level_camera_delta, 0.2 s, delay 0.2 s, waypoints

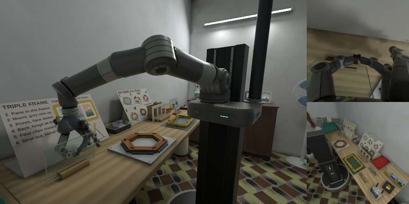R -334 319 585, 5 100 2, 38 -4 93, 14, tips 0 -22 158, 30 97 175, 0 15 161, -30 97 175. Base. Camera 361, 0 16 99, 100 0 0

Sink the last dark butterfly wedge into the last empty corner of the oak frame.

R507475526483505540487t500504498i500498501m500492496r500498501 B500500500
